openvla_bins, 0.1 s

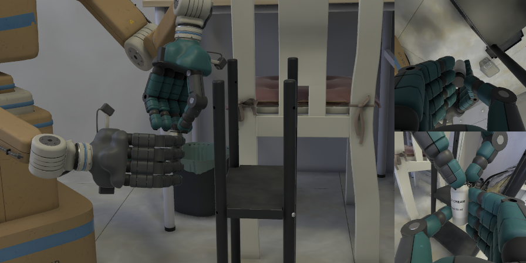R -63 62 1455, 92 4 38, 38 4 -92, 26, tips 0 -28 180, 43 24 183, 14 24 183, -14 24 183, -43 24 183. L -42 -23 1458, -12 99 0, 63 7 -78, 16, tips 0 21 179, 43 -21 183, 14 -21 183, -14 -21 183, -43 -21 183. Camera 862, -3 -97 -25

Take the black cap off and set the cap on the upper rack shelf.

128 128 128 128 128 128 19 128 128 128 128 128 128 128 128 128 128 128 128 128 128 128 128 128 127 129 114 128 2 128 127 128 128 128 128 128 129 127 128 129 127 128 128 128
